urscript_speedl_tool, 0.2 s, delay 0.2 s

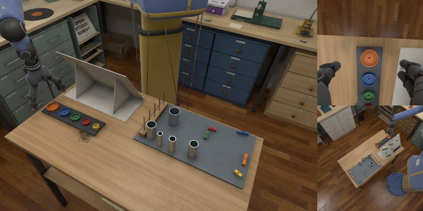R -536 757 831, 4 100 1, 48 -3 88, 139, tips 0 -82 177, 15 80 178, -15 80 179. Base. Camera 853, 2 70 72, 100 -3 0

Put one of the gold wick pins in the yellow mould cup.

speedl(in_tool([-0.084, 0.039, -0.067, -0.42, -0.14, 0.52]), a=5)
rq_move(65)
set_thumb([0.000, 0.017, 0.000])
set_index([0.000, -0.036, 0.001])
set_middle([0.000, -0.035, 0.001])
set_base([0.000, 0.000, 0.00])
